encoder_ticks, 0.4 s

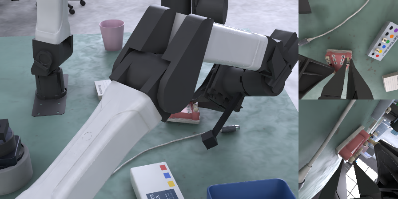R joints 41 61 53 39 27 -15, 369 162 887, -43 81 -40, -76 -8 65, 19. L joints 24 7 112 61 89 89, 310 139 916, 0 -1 -100, -90 43 0, 8. Camera 195 -675 1359, 8 87 -48, 99 -11 -3
2512,2743,2646,2490,2350,1878,19,2322,2125,3327,2739,3066,3055,8

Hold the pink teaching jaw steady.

2512,2730,2676,2461,2346,1879,18,2320,2128,3326,2746,3064,3047,0
